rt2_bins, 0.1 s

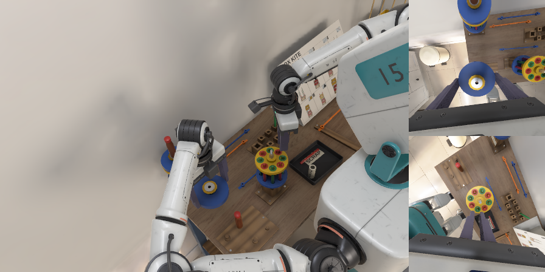R 366 10 1033, 0 0 -100, 84 -55 0, 16. L 388 281 1037, 0 0 -100, 11 -99 0, 105. Base. Camera -44 459 1806, 60 -28 -75, -59 -79 -17

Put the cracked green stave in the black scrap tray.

0 128 127 121 128 128 122 224 128 128 128 128 128 128 65 128 128 128
